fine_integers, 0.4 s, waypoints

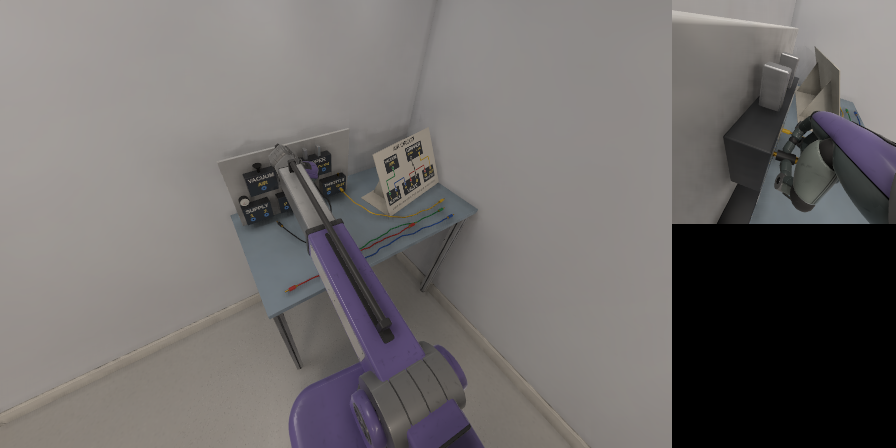R 861 -55 185, 40 2 -92, 7 -100 0, 0, tips 14 37 104, 20 58 102, 7 32 70, -8 29 64, -17 31 56. Base. Camera 28 141 775, 65 -26 -72, -37 -93 0
86078,-5455,18546,-30631,-1033,-6357,0,1355,3724,10388,1952,5779,10238,657,3195,7004,-767,2883,6366,-1706,3112,5640,0,0,0

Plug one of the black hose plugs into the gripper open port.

87038,-5061,18386,-30633,-1130,-6319,0,2012,5737,8888,2327,3805,8771,650,3196,7075,-851,2909,6207,-1657,3128,5721,21,2,4
